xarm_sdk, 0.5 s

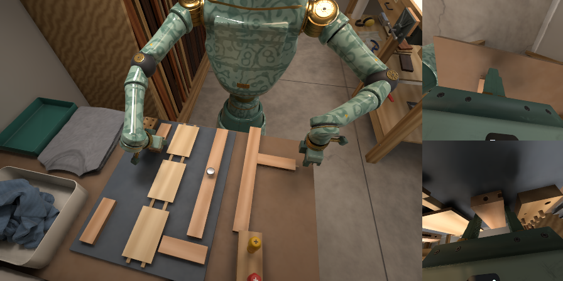R 493 -308 831, -57 0 -82, 0 -100 0, 50. L 475 298 847, 1 5 -100, 100 1 2, 0. Base. Camera 966 70 1569, -57 -17 -80, -24 97 -3
right.set_servo_cartesian([492.7, -307.8, 830.9, 179.8, 35.0, -0.1])
right.set_gripper_position(384)
left.set_servo_cartesian([475.3, 297.5, 846.6, 179.1, -3.0, 90.5])
left.set_gripper_position(0)
base.move(0.0, 0.0, 0.0)

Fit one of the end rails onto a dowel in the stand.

right.set_servo_cartesian([489.4, -275.7, 879.9, 177.6, 31.5, 0.5])
right.set_gripper_position(306)
left.set_servo_cartesian([475.2, 297.6, 846.6, 179.1, -3.0, 90.5])
base.move(0.1, 0.0, 0.0)
